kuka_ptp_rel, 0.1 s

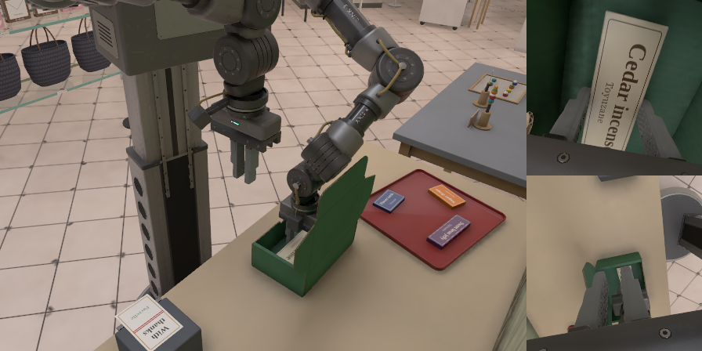R joints 106 14 -108 121 -70 6 90, 422 -100 360, 0 0 -100, -97 -26 0, 16. L joints 60 13 -117 90 -56 -29 91, 364 114 25, 0 0 -100, 97 26 0, 50. Torso joints 944. Base. Camera 926 -455 792, -64 51 -58, 60 80 4

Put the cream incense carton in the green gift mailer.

R: PTP_REL {A1 0.01, A2 -0.14, A3 0.02, A4 -0.07, A5 -0.03, A6 0.04, A7 0.08}
L: PTP_REL {A1 -0.18, A2 0.08, A3 -0.05, A4 -0.18, A5 0.28, A6 -0.05, A7 -0.31}
L: GRIP(40.8)
